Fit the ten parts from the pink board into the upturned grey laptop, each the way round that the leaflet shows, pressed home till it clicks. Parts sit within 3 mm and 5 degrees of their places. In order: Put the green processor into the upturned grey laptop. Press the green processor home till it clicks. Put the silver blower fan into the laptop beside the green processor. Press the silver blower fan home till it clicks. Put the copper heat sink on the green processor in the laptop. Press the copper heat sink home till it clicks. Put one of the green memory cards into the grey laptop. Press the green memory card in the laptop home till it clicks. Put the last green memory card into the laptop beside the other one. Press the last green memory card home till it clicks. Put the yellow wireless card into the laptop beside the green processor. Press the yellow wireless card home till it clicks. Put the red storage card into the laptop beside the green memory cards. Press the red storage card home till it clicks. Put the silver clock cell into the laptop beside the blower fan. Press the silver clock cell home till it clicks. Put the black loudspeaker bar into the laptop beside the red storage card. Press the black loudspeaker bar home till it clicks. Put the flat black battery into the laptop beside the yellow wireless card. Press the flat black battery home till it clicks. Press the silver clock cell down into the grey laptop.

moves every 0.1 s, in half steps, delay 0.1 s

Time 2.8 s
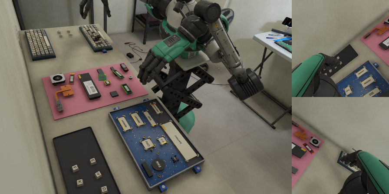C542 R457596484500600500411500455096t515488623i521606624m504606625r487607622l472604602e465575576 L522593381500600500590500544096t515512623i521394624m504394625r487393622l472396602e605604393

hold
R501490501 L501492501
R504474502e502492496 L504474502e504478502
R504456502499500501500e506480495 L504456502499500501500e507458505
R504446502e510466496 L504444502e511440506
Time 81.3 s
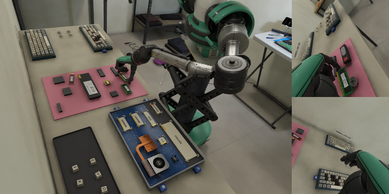C542 R478583507499600500401499483096t515488623i521606624m504606625r487607622l472604602e515566591 L494651448480597488562503421053t515499624i515408626m506456574r490460566l479461560e578586379

hold
Lt501493501i500505500
Li500511500
Li500510500
Lt501489500i500504500
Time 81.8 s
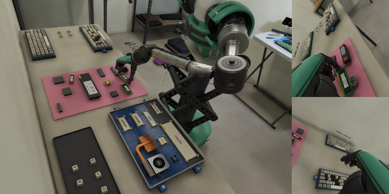C542 R479583507499600500401499483096t515488623i521606624m504606625r487607622l472604602e515566591 L494651447481597487562502422049t515498624i515413626m506456574r490460566l479461560e578586379

Lt501496500i500501500
Lt501491500i500505499m500500499r500500498l500500499
Lt501487500i501510499m500500497r500500497l501500497
Lt501484500i501511499
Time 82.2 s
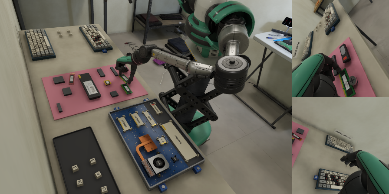C542 R479583507499600500401499483096t515488623i521606624m504606625r487607622l472604602e515566591 L494651447481597487562502422044t515497624i515421625m506456573r491460565l479461559e578586379

Lt501483500i500509499m500500497r500500497l501500497
Lt502485499i500507499m500500497r500500497
L497502501t502488500i500505500m500500497l500500498
L496496500t502491500i500503500m500500497r500500497l500500498
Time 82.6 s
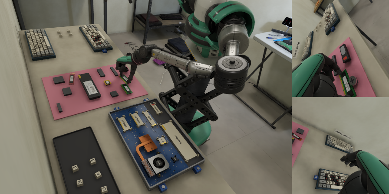C542 R479583507499600500401499483096t515488623i521606624m504606625r487607622l472604602e515566591 L494651447481597487562502422034t513490624i515427625m506456569r491460562l479461556e578586379

L494484499t502494500i500501500m500500497l500500498
L493474496t501496500i500499500r499499499l500499499
L495466497t500502500i500491500m500500506r499498505l500500506
L498466499m500500506r500500507
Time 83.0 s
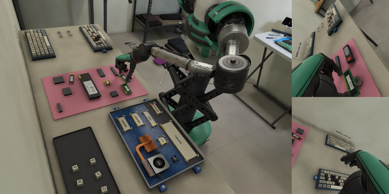C542 R478583507500600500401500483096t515488623i521606624m504606625r487607622l472604602e515566591 L493646447480597488562503421030t515485624i515425625m506457568r490460561l479460555e578585379

L500476500m500500506r500499504
Lm500500503r500500502
hold
L500498500
L500484500
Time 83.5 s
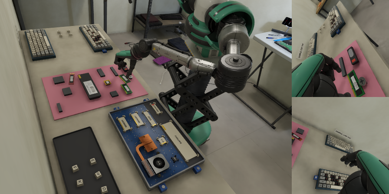C542 R478583507500600500401500483096t515488623i521606624m504606625r487607622l472604602e515566591 L493643447480597488562503421034t515487624i515420625m506457574r490459566l479461560e579584379

L500464500
L500452500
L500450500
L500466500
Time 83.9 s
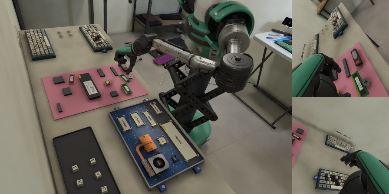C542 R478583507500600500401500483096t515488623i521606624m504606625r487607622l472604602e515566591 L493637447480597488562503422034t515487624i515419625m506457574r490459566l479461560e579582378

L500484500
hold
hold
hold
Lt500504501i499495501
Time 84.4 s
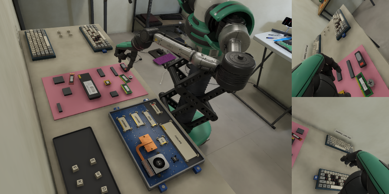C542 R478583507500600500401500483096t515488623i521606624m504606625r487607622l472604602e515566591 L493633447480597488562503421034t515487624i515419625m506457574r490459566l479461560e580581378

Lt500511501i499490501
Lt501518500i500481500
Lt501515499i501482498
Lt500513498i501490498
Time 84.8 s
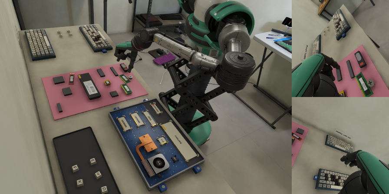C542 R478583507500600500401500483096t515488623i521606624m504606625r487607622l472604602e515566591 L493633447480597488562503421057t515502625i515402626m506457574r490459566l479461560e580581378

Lt500508498i501495498
Lt500505499i500495498
hold
L500498500t500494501i499500500
L500488500500496500500t500487501i500506500
